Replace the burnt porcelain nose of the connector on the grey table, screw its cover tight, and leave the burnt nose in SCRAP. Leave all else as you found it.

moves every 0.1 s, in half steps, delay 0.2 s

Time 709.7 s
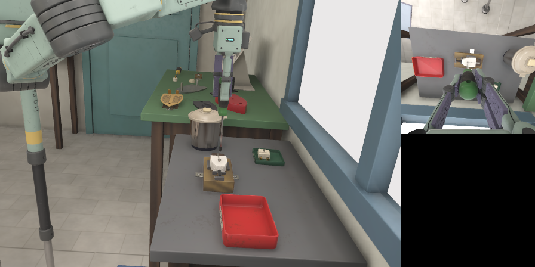C521 R515550444503600500501500600028e451512383

R480512490496608494500e485484499
R484514492496606494500e498498499
R484512492494608495500e504496504
R484514492492608498500e503482513
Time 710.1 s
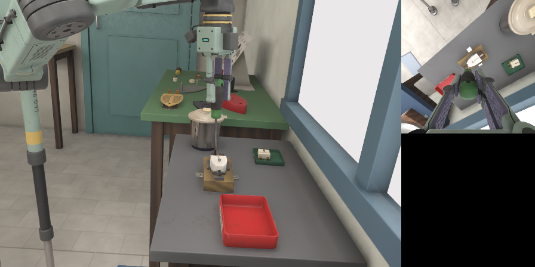C521 R510552442506600493575500566028e445506382

R484514492491608500500e511492514
R486512493491606500500e512496512
R486514493493606501500
R486512493492606503500e512500508
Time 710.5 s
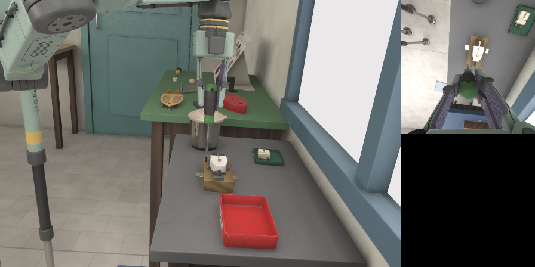C521 R507554441499599485600500496028e447504384

R485512495492610503500e511504505
R485514495493606505500
R485514495495608506500e497504496
R485512495496608507500e494514486
